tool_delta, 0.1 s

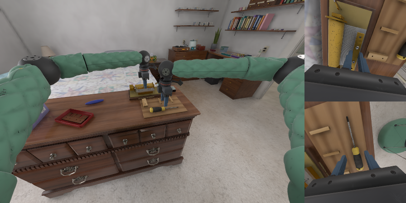R 76 383 529, 0 100 0, 22 0 -98, 54. L -56 366 713, 0 100 -1, 23 -1 -97, 17. Base. Head -6 35. Camera 461, 0 58 81, 100 0 0

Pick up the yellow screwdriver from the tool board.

R499501524500500500500 L500499505501500500483 B500500500
